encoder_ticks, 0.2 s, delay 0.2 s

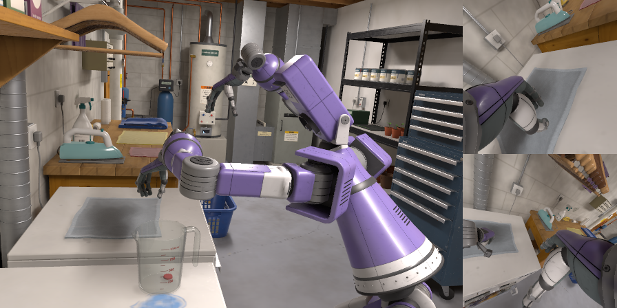R joints 158 9 -73 75 -96 106 -114, 506 45 378, 0 0 -100, 100 0 0, 96, tips 15 -12 123, 21 106 124, 4 106 125, -13 107 122. L joints 127 54 -87 98 64 -74 55, 618 249 93, -1 0 -100, -99 -14 1, 29, tips 15 -27 123, 21 -69 125, 4 -72 125, -12 -75 122. Torso joints 328. Camera -287 1170 529, 54 -82 -21, -83 -56 7
3848,2145,1216,2906,953,3249,747,96,15,-12,123,21,106,124,4,106,125,-13,107,122,3491,2663,1062,3165,2772,1207,2673,29,15,-27,123,21,-69,125,4,-72,125,-12,-75,122,328

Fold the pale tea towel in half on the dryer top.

3849,2145,1217,2906,954,3250,748,96,15,-12,123,21,106,124,4,106,125,-13,107,122,3446,2613,1038,3117,2723,1261,2700,40,15,-19,124,21,-75,126,4,-74,126,-12,-75,122,328
